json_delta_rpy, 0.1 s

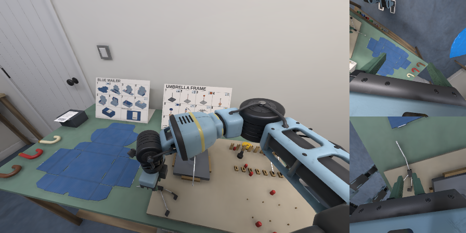R 408 5 891, -1 0 -100, 90 -43 -1, 24. L 370 467 1291, 0 0 -100, 0 100 0, 110. Base. Head -12 36. Camera 186 -18 1357, 79 -17 -59, -21 -98 0

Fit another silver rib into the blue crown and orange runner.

{"right": {"position": {"x": 1.6, "y": 0.7, "z": -5.0}, "rotation": {"roll": -0.1, "pitch": -0.2, "yaw": 0.0}}}
